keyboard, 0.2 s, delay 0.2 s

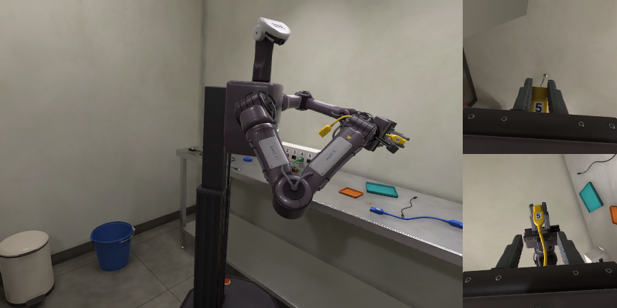R 565 158 948, 75 18 64, -34 93 14, 53. L 683 187 1022, 42 23 -88, 33 -94 -9, 22. Base. Camera 506, 1 26 97, 100 -6 0

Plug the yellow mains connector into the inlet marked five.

R> d11 f3 w9 L> x22
